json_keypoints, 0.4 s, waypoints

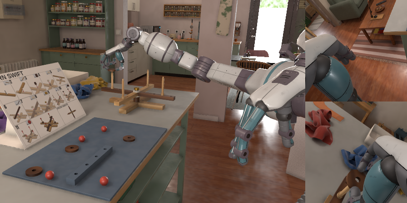R 520 -1042 1041, 8 1 -100, 76 -65 5, 24, tips 25 28 134, 25 88 136, 9 55 79. L 585 138 1089, 0 0 -100, -100 0 0, 119, tips 21 14 152, 30 -130 154, 6 -130 154. Base. Camera 1025 494 1331, -43 -86 -28, -90 44 3
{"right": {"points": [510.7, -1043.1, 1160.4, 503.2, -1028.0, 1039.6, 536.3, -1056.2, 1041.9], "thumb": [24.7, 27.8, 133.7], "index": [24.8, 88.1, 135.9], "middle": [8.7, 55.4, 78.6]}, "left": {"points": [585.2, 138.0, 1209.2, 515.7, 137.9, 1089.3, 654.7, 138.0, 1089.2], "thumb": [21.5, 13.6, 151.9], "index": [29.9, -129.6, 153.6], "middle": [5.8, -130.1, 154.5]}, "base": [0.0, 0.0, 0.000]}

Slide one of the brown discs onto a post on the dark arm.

{"right": {"points": [510.0, -1042.8, 1150.5, 508.2, -1032.6, 1030.1, 529.8, -1051.1, 1031.6], "thumb": [25.1, 49.0, 125.4], "index": [28.8, 64.8, 125.3], "middle": [8.8, 55.5, 78.6]}, "left": {"points": [585.2, 138.0, 1209.3, 515.6, 138.0, 1089.3, 654.6, 138.0, 1089.2]}}
